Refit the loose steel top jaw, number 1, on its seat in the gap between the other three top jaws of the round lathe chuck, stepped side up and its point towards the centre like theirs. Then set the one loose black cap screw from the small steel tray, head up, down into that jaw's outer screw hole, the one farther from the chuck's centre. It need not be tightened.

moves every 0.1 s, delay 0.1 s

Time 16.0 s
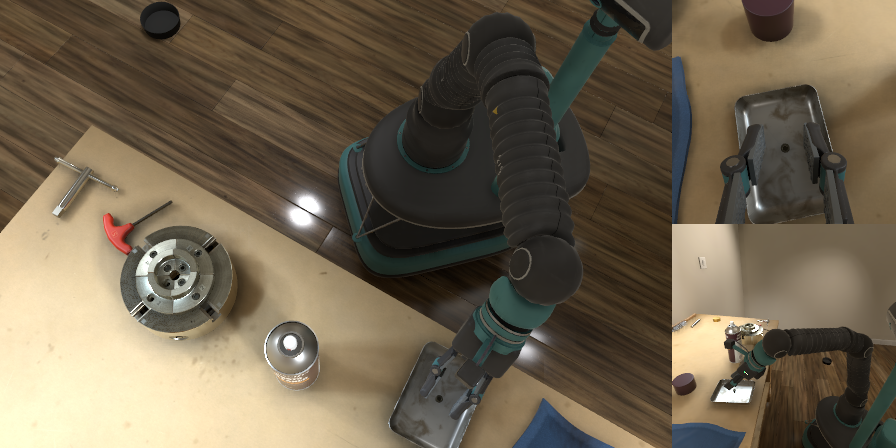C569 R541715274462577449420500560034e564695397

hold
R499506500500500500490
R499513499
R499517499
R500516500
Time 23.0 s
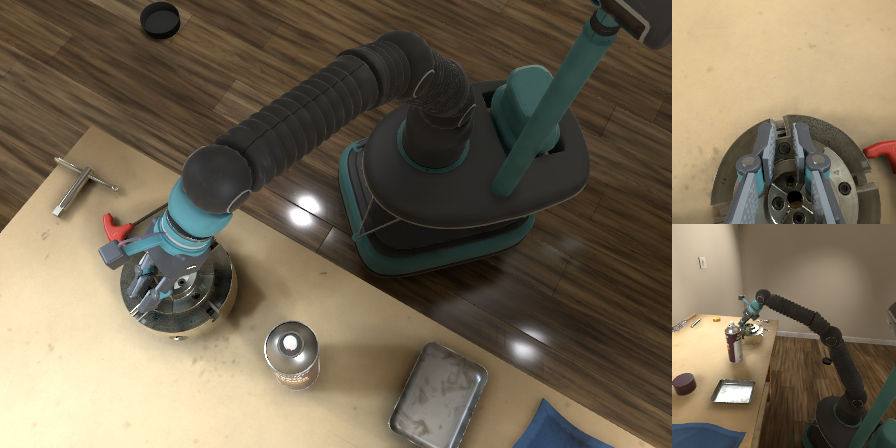C569 R439709306448576461440499580016e528703395

R504481504499500502540
R511473511496500505540
R519466520493500509540
R524464525491500512540
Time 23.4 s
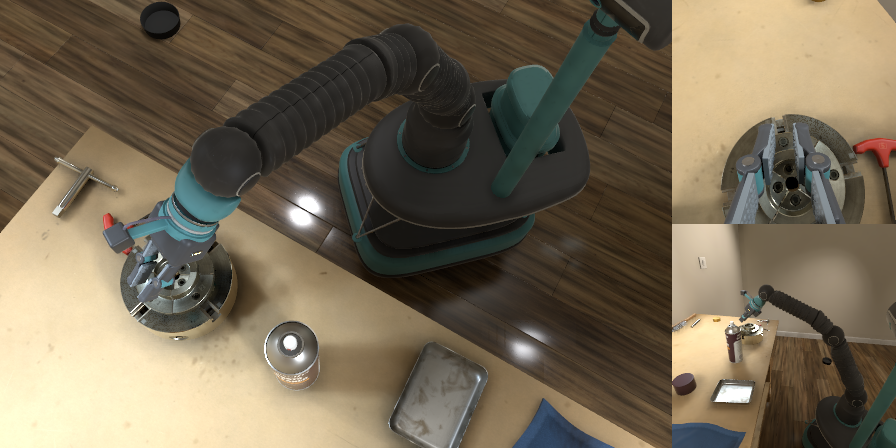C569 R442701309445572459440500580016e530701397

R525468525491500512540
R521475521493500509540
R513485514496500505528
hold
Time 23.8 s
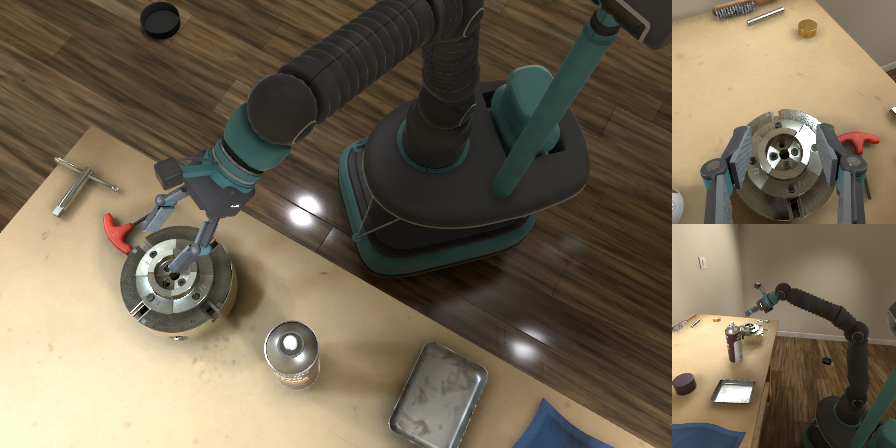C569 R451689319435558451440500580061e546691414

R501499501
hold
hold
hold
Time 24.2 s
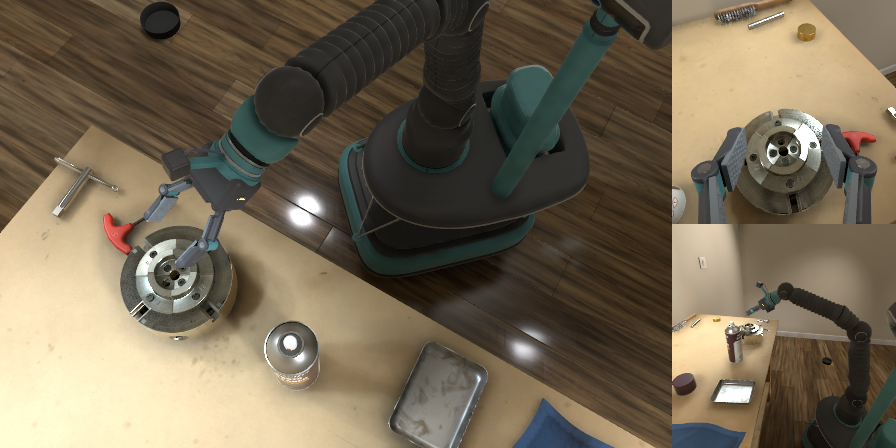C569 R452688320435557451440500580065e548690417

hold
hold
hold
hold
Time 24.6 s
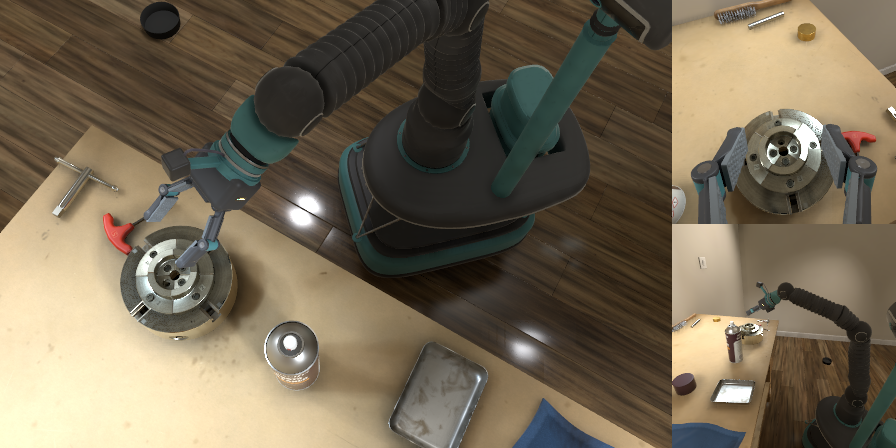C569 R452688320435558451440500580065e548690416

hold
hold
hold
hold
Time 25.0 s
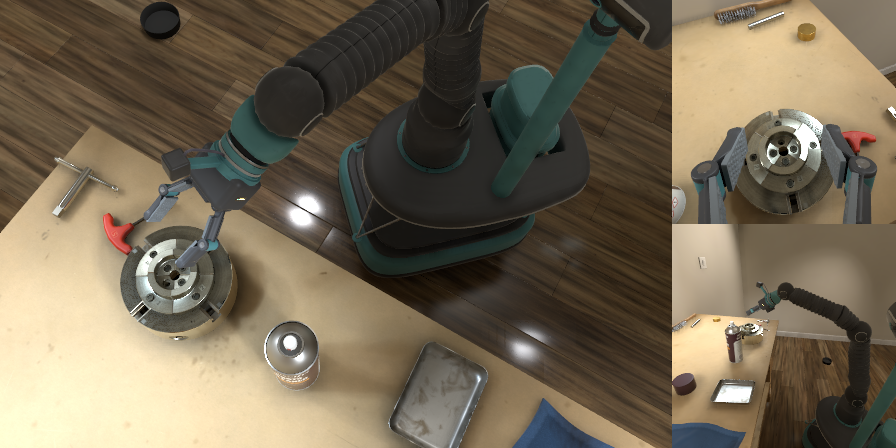C569 R452688320435558451440500580065e548690416

done
